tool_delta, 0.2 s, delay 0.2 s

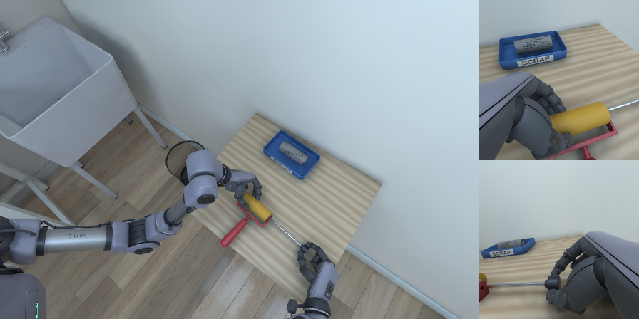R 139 782 93, -29 61 74, 79 -28 54, 9, tips 15 30 124, 22 62 126, 5 44 63, -12 43 56, -28 40 51. L -18 768 242, 21 83 -52, -66 -27 -70, 30, tips 15 -25 124, 23 -70 125, 5 -71 125, -12 -43 56, -28 -40 51. Base. Camera 802, -6 89 45, 100 7 0

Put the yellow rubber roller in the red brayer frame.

R501500501500500500491t503512497i499488496m500500500r500500500l500499501 L496498505500501500485t503471490i499515496m500515495r500500500l500500500
